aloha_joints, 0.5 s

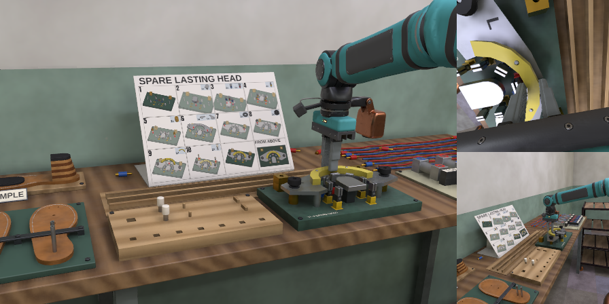R joints 66 10 93 0 76 79, 350 -638 61, 1 0 -100, 57 -82 1, 20. Base. Camera 348 403 379, 23 -93 -28, -97 -24 2
[1.148, 0.182, 1.627, 0.008, 1.322, 1.383, 0.19, 0.000, 0.000, 0.000]

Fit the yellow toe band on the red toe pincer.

[1.148, 0.183, 1.629, 0.008, 1.320, 1.383, 0.32, 0.000, 0.000, 0.000]
